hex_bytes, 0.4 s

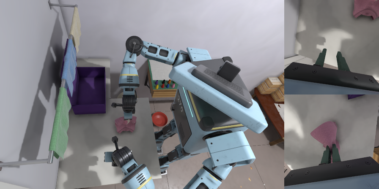R 33 1009 495, 0 100 0, -11 0 99, 7. L -40 979 236, -28 93 22, 96 26 12, 34. Base. Camera 1139, 11 82 56, 99 -13 0

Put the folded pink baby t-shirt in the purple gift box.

80392D8A6800800800F34800800800800800800B11800800800
